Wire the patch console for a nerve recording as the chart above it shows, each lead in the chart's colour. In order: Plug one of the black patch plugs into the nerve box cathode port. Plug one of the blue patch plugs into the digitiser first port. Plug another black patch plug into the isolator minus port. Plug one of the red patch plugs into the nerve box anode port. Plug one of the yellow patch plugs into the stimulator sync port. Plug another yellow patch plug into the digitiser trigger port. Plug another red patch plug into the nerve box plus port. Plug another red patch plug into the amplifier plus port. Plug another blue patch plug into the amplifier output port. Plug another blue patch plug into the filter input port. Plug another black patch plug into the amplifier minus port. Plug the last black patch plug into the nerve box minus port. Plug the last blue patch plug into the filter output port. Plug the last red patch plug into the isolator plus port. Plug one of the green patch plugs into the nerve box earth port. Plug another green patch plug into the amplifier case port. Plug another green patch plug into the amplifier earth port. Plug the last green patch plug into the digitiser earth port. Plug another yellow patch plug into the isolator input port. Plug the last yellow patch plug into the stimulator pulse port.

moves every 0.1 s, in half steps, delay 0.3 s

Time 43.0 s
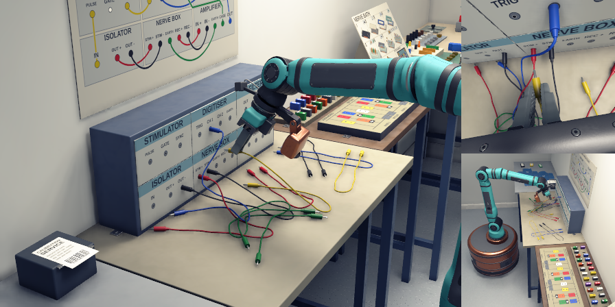C523 R504658628450586509539513591010

R413498464
R440504488
R468504498496502505500
hold
hold
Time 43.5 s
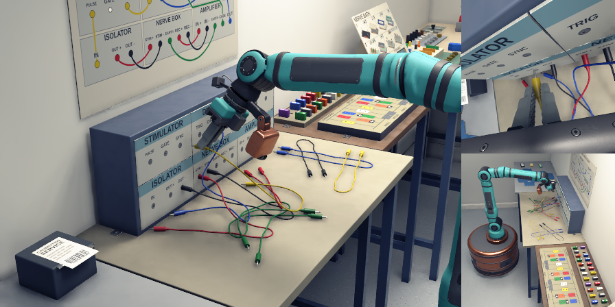C523 R482649612440580497549539578010

hold
hold
hold
R494498504498500499500
R487498509
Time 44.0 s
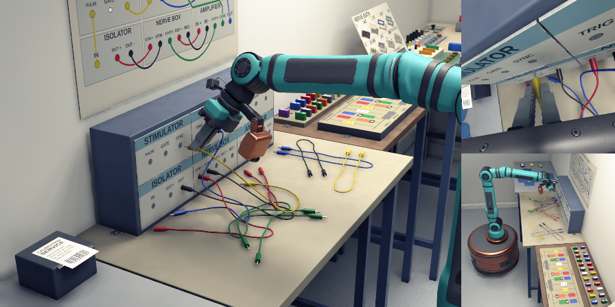C523 R479650612439579497548541578010

R481500513
R480500515
hold
R493496506
hold
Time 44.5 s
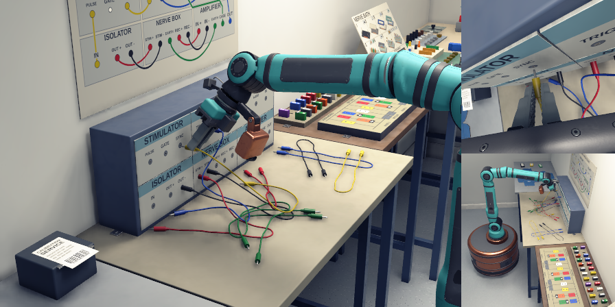C523 R477650614439579496549541577010

hold
hold
R495500502
R489500506502502501500
R482500511503502503500
R478500514503502503500
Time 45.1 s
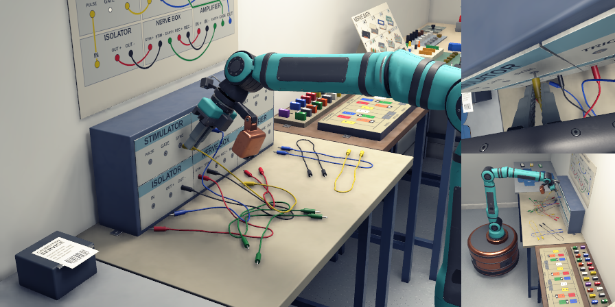C523 R476650615439579496548541577010

R479500512
R485500509
R495500502501500503500
R503500499500500500500
R503498497
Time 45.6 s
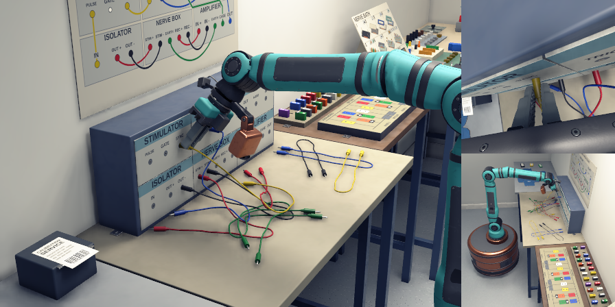C523 R474650616439579496549541577010

hold
hold
R503498497
hold
hold
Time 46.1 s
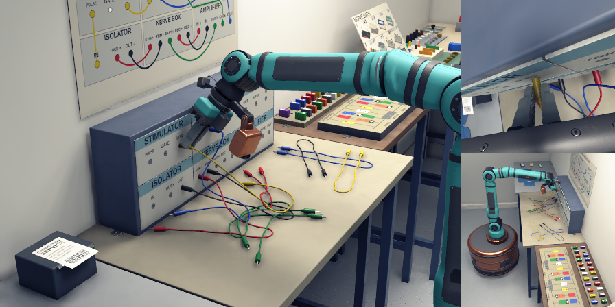C523 R474650616439579496548541577010

R503498497500500500512
hold
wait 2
R504496500
R509490500
R521482503501498498500
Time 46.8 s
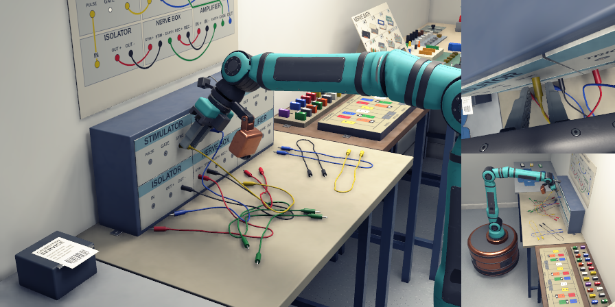C523 R474650616439579496549541577022

R541472506505496498500
R569472517512492492500
R599478528520488490500
R620498545529484485500
R633522561532482484500
R633546575532480484500
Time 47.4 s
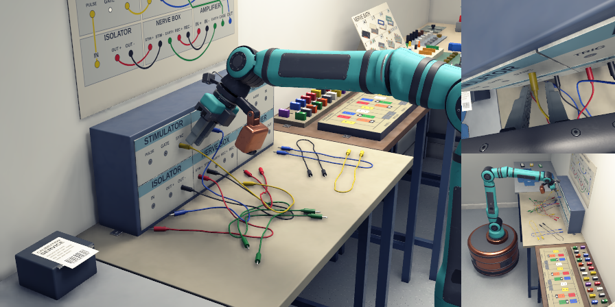C523 R479647617440580497548538579022

R627568587531482486500
R617586591528484487500
R603600587526486488500
R586610575520488490500
R566618561517488492500
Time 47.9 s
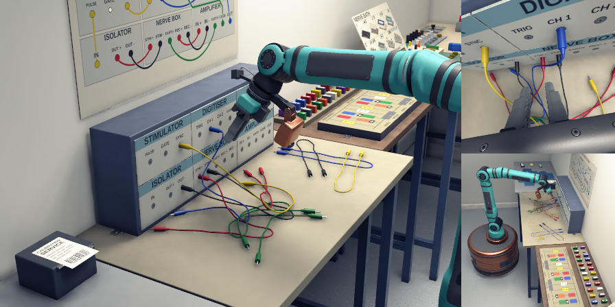C523 R502651629448585506540518590022

R548610544514492493500
R532590530509494495500
R521560516
hold
R505512503503500499500
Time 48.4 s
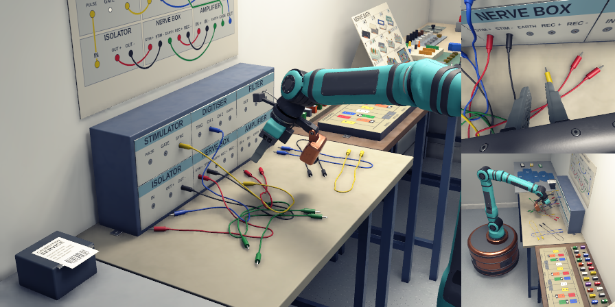C523 R518672644451586513532503595022

hold
hold
hold
R484506506500496500500
R468516512500492500500
